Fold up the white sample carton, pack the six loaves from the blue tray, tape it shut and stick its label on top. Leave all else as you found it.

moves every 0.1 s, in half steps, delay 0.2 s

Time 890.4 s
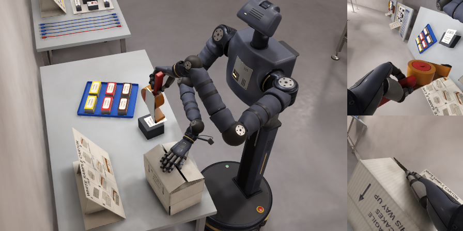C544 R510868534475591467445459428029t554605573i527645595m505654602r482645597l460623585e522828648 L485764560443576469542495409014t521469624i516438625m504442624r487454614l476461600e560762496

R499536504i499496504r500499502 L484564546
R499532504t502498502i499496504m500498502r500499502 L488548534502498499500
R499528503t503498502i499497504m500497503 L493532522
Rm500496504r501497503 L496514508
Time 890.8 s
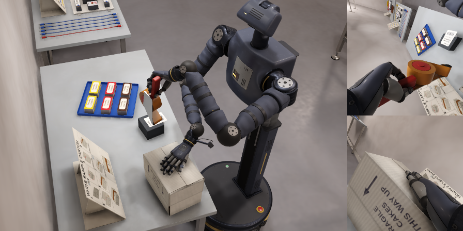C544 R510873534474590465445457428030t554605574i527645595m505656599r482646595l460624584e525830648 L481778570444577469542495410014t520469624i516438625m504442624r487454614l476461600e556769501

R498526505r501497503
Rt504497502i500495505m500497504r501497504
Ri500495506m500497504r501497504
Ri500495506r501496505l500498501
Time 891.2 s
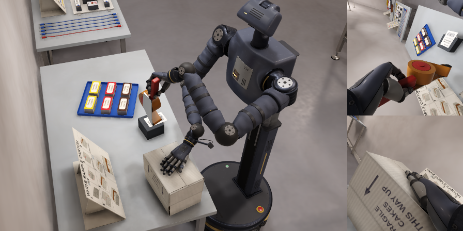C544 R510873534474590465445456429031t554605574i526645595m504655599r482647595l460624584e525830648 L481782574444577469543495410014t520469624i516438625m504442624r487454614l476461600e555772503

Rt504497502m500495506
Ri499495506l500498502
Rm500495506r501496505l500500501
Rt503498502m500495506r501495505 L498500494
